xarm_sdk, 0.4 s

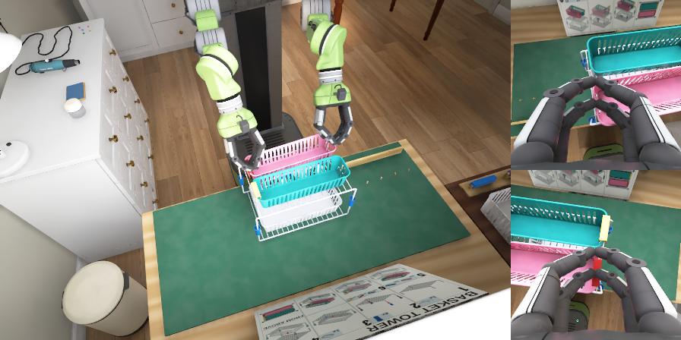R 693 -218 240, 50 8 -86, 17 -98 1, 0, tips 19 -8 146, 18 5 146, -18 5 145, -18 -8 146. L 683 24 233, 59 -11 -80, -17 -98 0, 0, tips 19 6 146, 18 -7 146, -18 -5 145, -18 6 145. Base. Camera 1173 -296 870, -58 11 -80, 28 96 -8
right.set_servo_cartesian([692.5, -218.0, 240.4, 179.7, -30.3, 10.2])
right.set_gripper_position(0)
right.move_thumb(18.8, -7.6, 145.7)
right.move_index(18.4, 5.3, 146.0)
right.move_middle(-18.4, 4.8, 144.9)
right.move_ring(-18.4, -8.2, 145.9)
left.set_servo_cartesian([682.8, 23.5, 233.4, 180.0, -37.1, -10.0])
left.set_gripper_position(0)
left.move_thumb(18.8, 5.7, 146.0)
left.move_index(18.4, -7.3, 146.2)
left.move_middle(-18.4, -5.3, 145.2)
left.move_ring(-18.4, 6.3, 144.8)
base.move(0.0, 0.0, 0.0)

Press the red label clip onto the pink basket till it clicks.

right.set_servo_cartesian([689.7, -219.4, 238.6, 179.8, -30.3, 10.1])
right.set_gripper_position(2)
right.move_thumb(18.8, -4.8, 144.7)
right.move_index(18.4, 1.7, 144.7)
right.move_middle(-18.4, 2.4, 144.1)
right.move_ring(-18.4, -4.1, 144.0)
left.set_servo_cartesian([687.6, 21.1, 232.4, 179.9, -37.0, -10.0])
left.set_gripper_position(3)
left.move_thumb(18.8, 3.4, 145.0)
left.move_index(18.4, -4.0, 144.9)
left.move_middle(-18.4, -4.6, 144.1)
left.move_ring(-18.4, 6.4, 143.5)
base.move(0.1, -0.1, 0.0)
